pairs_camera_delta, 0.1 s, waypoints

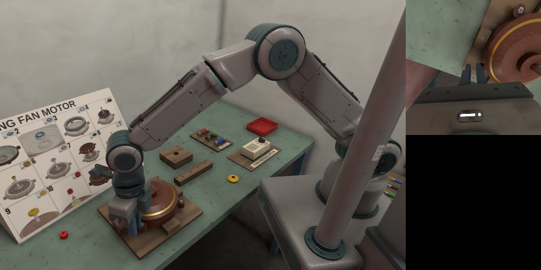R -167 227 637, -4 87 49, 27 -47 84, 12. Camera 590, 5 -86 -51

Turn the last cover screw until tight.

position x=+17 y=+3 z=-3 rotation rx=+0.5 ry=-0.5 rz=+0.2
